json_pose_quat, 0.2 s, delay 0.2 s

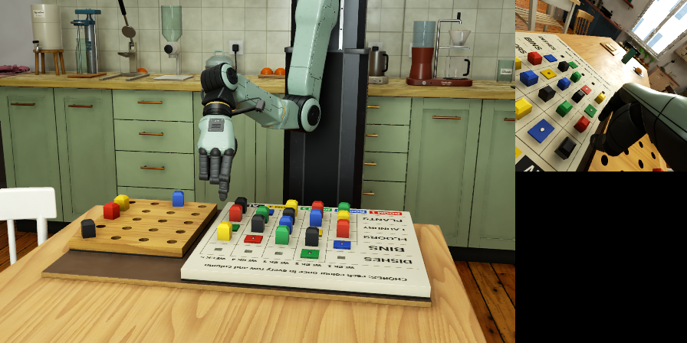R 572 -129 102, 2 1 -100, 98 21 2, 18, tips 19 31 148, 20 82 150, 8 53 90, -13 49 80. Camera 1775 248 463, -94 -23 -25, -24 97 1
{"arm": {"position": [0.572, -0.129, 0.102], "rotation": [0.005, 0.627, 0.779, 0.009], "gripper": 0.018, "thumb": [0.019, 0.031, 0.148], "index": [0.020, 0.082, 0.150], "middle": [0.008, 0.053, 0.090], "ring": [-0.013, 0.049, 0.080]}}

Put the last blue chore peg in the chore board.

{"arm": {"position": [0.528, -0.218, 0.100], "rotation": [0.004, 0.604, 0.797, 0.003], "thumb": [0.019, 0.030, 0.148], "ring": [-0.013, 0.049, 0.079]}}
